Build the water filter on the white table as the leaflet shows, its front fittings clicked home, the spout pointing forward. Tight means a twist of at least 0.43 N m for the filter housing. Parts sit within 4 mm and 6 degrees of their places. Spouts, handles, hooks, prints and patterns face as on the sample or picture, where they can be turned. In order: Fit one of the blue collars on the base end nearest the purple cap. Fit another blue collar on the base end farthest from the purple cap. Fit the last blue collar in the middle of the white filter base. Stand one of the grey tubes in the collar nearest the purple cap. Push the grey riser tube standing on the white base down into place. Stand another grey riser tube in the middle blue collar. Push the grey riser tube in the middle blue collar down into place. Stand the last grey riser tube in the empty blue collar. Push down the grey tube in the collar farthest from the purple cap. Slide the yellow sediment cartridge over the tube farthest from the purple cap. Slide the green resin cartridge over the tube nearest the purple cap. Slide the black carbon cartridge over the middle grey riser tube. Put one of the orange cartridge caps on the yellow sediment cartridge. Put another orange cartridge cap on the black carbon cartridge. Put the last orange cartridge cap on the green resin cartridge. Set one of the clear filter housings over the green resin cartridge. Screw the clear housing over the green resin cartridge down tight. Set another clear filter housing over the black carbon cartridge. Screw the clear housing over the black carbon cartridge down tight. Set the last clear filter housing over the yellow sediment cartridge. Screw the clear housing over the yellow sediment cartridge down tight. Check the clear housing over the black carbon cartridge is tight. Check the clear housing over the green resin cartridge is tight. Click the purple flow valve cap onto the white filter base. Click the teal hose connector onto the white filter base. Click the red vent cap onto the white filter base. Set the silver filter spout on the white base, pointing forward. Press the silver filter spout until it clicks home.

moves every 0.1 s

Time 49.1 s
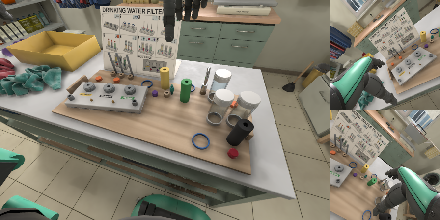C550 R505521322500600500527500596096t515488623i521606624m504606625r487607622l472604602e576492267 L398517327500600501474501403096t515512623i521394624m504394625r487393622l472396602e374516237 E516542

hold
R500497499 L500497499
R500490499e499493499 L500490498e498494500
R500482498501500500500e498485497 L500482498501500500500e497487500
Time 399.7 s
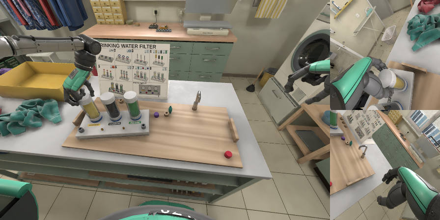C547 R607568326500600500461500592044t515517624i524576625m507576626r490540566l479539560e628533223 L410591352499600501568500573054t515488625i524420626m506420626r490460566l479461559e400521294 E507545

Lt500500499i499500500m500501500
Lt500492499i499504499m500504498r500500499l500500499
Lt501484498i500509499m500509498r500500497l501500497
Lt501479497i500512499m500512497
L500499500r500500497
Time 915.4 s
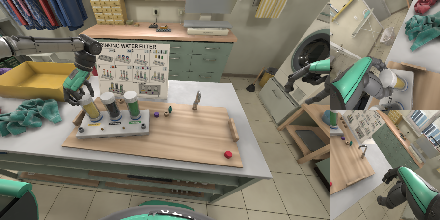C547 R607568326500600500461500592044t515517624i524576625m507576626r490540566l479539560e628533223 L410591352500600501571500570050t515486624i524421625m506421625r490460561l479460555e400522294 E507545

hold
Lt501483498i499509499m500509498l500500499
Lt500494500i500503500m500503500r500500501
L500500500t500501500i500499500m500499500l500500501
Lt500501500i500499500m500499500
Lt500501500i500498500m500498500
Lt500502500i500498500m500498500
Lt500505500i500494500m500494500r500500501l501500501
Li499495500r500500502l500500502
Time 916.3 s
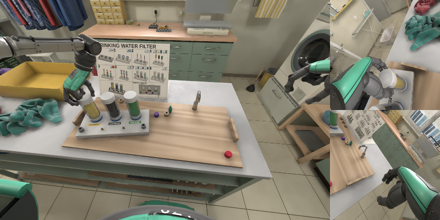C547 R607568326500600500461500592044t515517624i524576625m507576626r490540566l479539560e628533223 L410591352500600501571500570058t515490625i525417625m506417625r490460561l479460555e400522294 E507545

Lt500503500r500499503l500500503
Lr500499503
Lr500500502
Lt500499500r500500502l500500501
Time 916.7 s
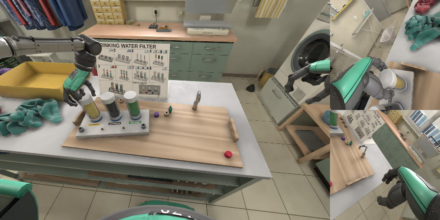C547 R607568326500600500461500592044t515517624i524576625m507576626r490540566l479539560e628533223 L410591352500600501571500570064t515493625i524414625m506414625r490459565l478460558e400522294 E507545

Lt500498500i500503500m500503500l501501502
Lt500496500i500505500m500505500
Lt500496500m500505500
Lt500496500i500505500m500505500
Lt500496500i500505500m500505500
Lt500496500i500505500m500505500
Lt500498500i500501500m500502500
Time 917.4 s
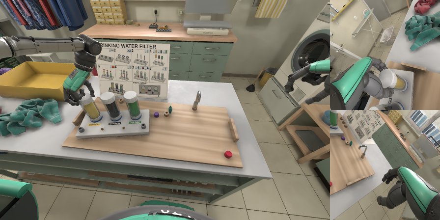C547 R607568326500600500461500592044t515517624i524576625m507576626r490540566l479539560e628533223 L410591352500600501571500570053t515489625i524421626m506421626r490459566l479461559e400522294 E507545

Lt501489499i499505500m500505499r500500498l500500498
Lt501480498i499508499m500508498r500500497
Lt501478496i499510498m500510497l501500497
Lt501477496i499513498m500512497r499500497l501500497
Lm500513497r499500497
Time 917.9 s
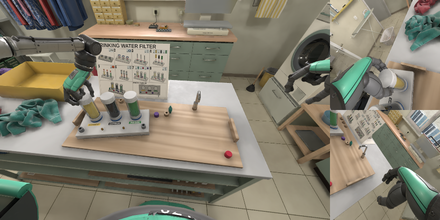C547 R607568326500600500461500592044t515517624i524576625m507576626r490540566l479539560e628533223 L410591352500600501571500570050t515486624i524421625m506421625r490459562l479461556e400522294 E507545

Ll500500498
Lr500500497l500500498
hold
Lt501483498i499509499m500509498
Lt500494500i500503500m500503500r500500501
Lt500501500i500499500m500499500l500500501
Lt500501500i500499500m500499500
Lt500501500i500498500m500498500
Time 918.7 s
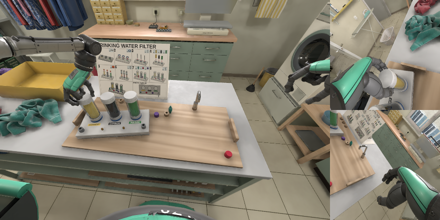C547 R607568326500600500461500592044t515517624i524576625m507576626r490540566l479539560e628533223 L410591352500600501571500570055t515489625i524419625m506419626r490460560l478461554e400522294 E507545

Lt500502500i500498500m500498500
Lt500505500i500494500m500494500r500500501l501500501
Lr500500502l500500502
Lt500503500r500501503
Li499499500r500500502l500500502
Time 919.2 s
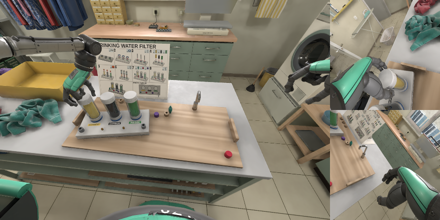C547 R607568326500600500461500592044t515517624i524576625m507576626r490540566l479539560e628533223 L410591352500600501571500570065t515493625i524413625m506414626r490460563l478461557e400522294 E507545

Lr500500502
Lt500499500r500500502l501500502
Lt500498500i500502500m500503500r500500503l501500503
Lt500496500i500505500m500505500
Lt500496500m500505500l500500501
Lt500496500i500505500m500505500
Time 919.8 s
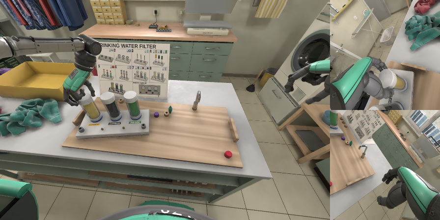C547 R607568326500600500461500592044t515517624i524576625m507576626r490540566l479539560e628533223 L410591352500600501571500570058t515490625i523417625m506418626r490460566l479461560e400522294 E507545

Lt500496500i500505500m500506500
Lt500496500i500505500m500506500
Lt500500499i500501500m500501500
Lt500491499i500503499m500504498r500499499l500500499
Lt501483498i499507499m500508497r500500497l501500497
Lt501478497i499510499m500511497
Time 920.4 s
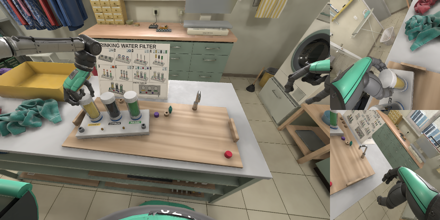C547 R607568326500600500461500592044t515517624i524576625m507576626r490540566l479539560e628533223 L410591352500600501571500570051t515487624i524421625m506421625r490460564l479461558e400522294 E507545

Lr500500497
Lt501478496i499512498m500512497r500500497l501500497
Lr500500497
Lr500500497
Li499511499r500500497l500500498
Lt501483498i499509499m500509498
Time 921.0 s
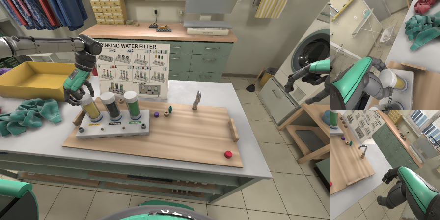C547 R607568326500600500461500592044t515517624i524576625m507576626r490540566l479539560e628533223 L410591352500600501571500570050t515486624i524421625m506421625r491460559l479461554e400522294 E507545

Lt500494500i500503500m500503500r500500501l501500500
Lt500501500i500499500m500499500l500500501
Lt500501500m500499500
Lt500502500i500498500m500498500l500500501
Lt500502500i500498500m500498500
Lt500505500i500495500m500494500r500500501
Lt500504500r500500502l500500502
Lt500502500r499499504l500500503
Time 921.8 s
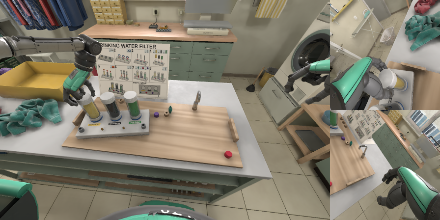C547 R607568326500600500461500592044t515517624i524576625m507576626r490540566l479539560e628533223 L410591352500600501571500570063t515492624i524415625m506415625r491460561l479461555e400522294 E507545

hold
Lr500500502l500500503
Lr500500502
Lt500497500i500503500m500503500
Lt500495500i500505500m500505500
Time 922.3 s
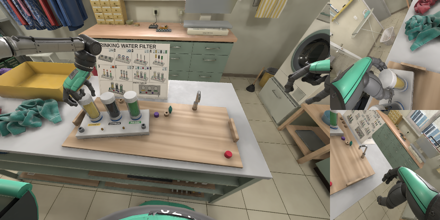C547 R607568326500600500461500592044t515517624i524576625m507576626r490540566l479539560e628533223 L410591352500600501571500570061t515491624i524416625m506415625r490460566l479461559e400522294 E507545

Lt500495500i500505500
Lt500495500i500505500m501505500
Lt500496500i500505500m501505500
Lt500501500i499500500m500505500
Lt500496500i499502500m500502500
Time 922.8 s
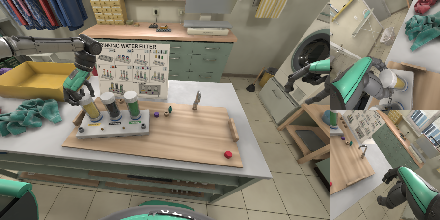C547 R607568326500600500461500592044t515517624i524576625m507576626r490540566l479539560e628533223 L410591352500600501571500570054t515489624i524420625m506420626r490460566l479461559e400522294 E507545

Lt501487499i499506500m500505499r500500498l500499498
Lt501478497i499510499m500508498r500500497l501500497
Lt501477496i499511498m500510497
Lt501477496i499512498m500512497r500500497l501499498
Lr500500497l501499498
